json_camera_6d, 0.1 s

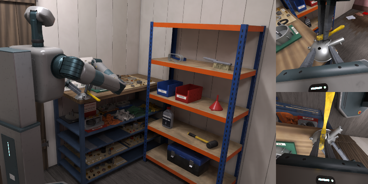R -420 -9 1937, -37 84 40, -68 4 -73, 21. L -488 3 1945, 73 62 30, 15 28 -95, 58. Base. Camera 1470, 4 -96 -28
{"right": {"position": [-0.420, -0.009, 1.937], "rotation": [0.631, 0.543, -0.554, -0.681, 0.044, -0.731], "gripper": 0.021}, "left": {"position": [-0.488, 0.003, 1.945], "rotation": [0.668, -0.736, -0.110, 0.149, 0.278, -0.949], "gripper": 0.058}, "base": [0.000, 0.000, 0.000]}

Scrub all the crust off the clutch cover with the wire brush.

{"right": {"position": [-0.427, -0.004, 1.931], "rotation": [0.631, 0.543, -0.553, -0.678, 0.040, -0.734], "gripper": 0.000}, "left": {"position": [-0.489, 0.017, 1.948], "rotation": [0.689, -0.717, -0.101, 0.148, 0.275, -0.950], "gripper": 0.058}, "base": [0.000, 0.000, 0.001]}
